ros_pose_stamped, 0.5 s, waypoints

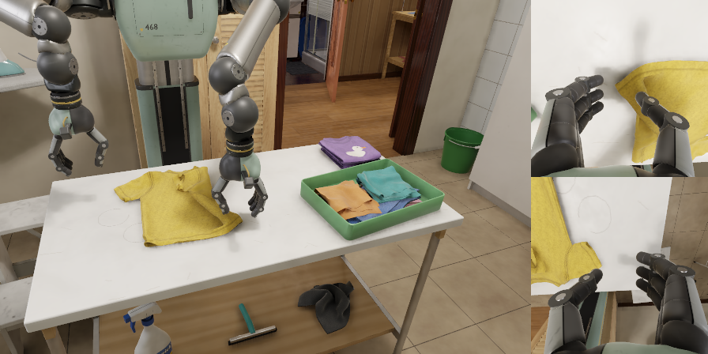R 457 -283 919, 0 1 -100, 0 -100 -1, 49, tips 0 -35 145, 23 32 147, 0 32 147, -23 32 147. L 654 52 850, 0 -1 -100, -16 -99 1, 47, tips 0 33 145, 23 -31 147, 0 -32 147, -23 -31 147. Base. Camera 1362 -164 1374, -80 32 -51, 35 94 3
right_pose: {position: {x: 0.4567, y: -0.2827, z: 0.9189}, orientation: {x: -1.000, y: 0.000, z: 0.002, w: 0.003}}
right_gripper: {position: 0.0493}
right_thumb: {thumb_x: 0.0000, thumb_y: -0.0346, thumb_z: 0.1451}
right_index: {index_x: 0.0230, index_y: 0.0324, index_z: 0.1466}
right_middle: {middle_x: 0.0000, middle_y: 0.0324, middle_z: 0.1468}
right_ring: {ring_x: -0.0230, ring_y: 0.0324, ring_z: 0.1468}
left_pose: {position: {x: 0.6535, y: 0.0522, z: 0.8496}, orientation: {x: 0.997, y: -0.079, z: -0.001, w: 0.004}}
left_gripper: {position: 0.0470}
left_thumb: {thumb_x: 0.0000, thumb_y: 0.0331, thumb_z: 0.1454}
left_index: {index_x: 0.0230, index_y: -0.0314, index_z: 0.1470}
left_middle: {middle_x: 0.0000, middle_y: -0.0315, middle_z: 0.1469}
left_ring: {ring_x: -0.0230, ring_y: -0.0315, ring_z: 0.1468}
base: {forward: 0.0000, left: 0.0000, turn_left: 0.000}

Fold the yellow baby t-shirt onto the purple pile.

right_pose: {position: {x: 0.4568, y: -0.2827, z: 0.9187}, orientation: {x: -1.000, y: 0.000, z: 0.002, w: 0.003}}
right_gripper: {position: 0.0489}
right_thumb: {thumb_x: 0.0000, thumb_y: -0.0351, thumb_z: 0.1451}
right_index: {index_x: 0.0230, index_y: 0.0321, index_z: 0.1466}
right_middle: {middle_x: 0.0000, middle_y: 0.0321, middle_z: 0.1468}
right_ring: {ring_x: -0.0230, ring_y: 0.0321, ring_z: 0.1468}
left_pose: {position: {x: 0.6545, y: 0.0550, z: 0.8226}, orientation: {x: 0.993, y: -0.115, z: 0.000, w: 0.003}}
left_gripper: {position: 0.0463}
left_thumb: {thumb_x: 0.0000, thumb_y: 0.0327, thumb_z: 0.1454}
left_index: {index_x: 0.0230, index_y: -0.0311, index_z: 0.1470}
left_middle: {middle_x: 0.0000, middle_y: -0.0312, middle_z: 0.1469}
left_ring: {ring_x: -0.0230, ring_y: -0.0312, ring_z: 0.1468}
base: {forward: 0.0000, left: 0.0001, turn_left: 0.000}
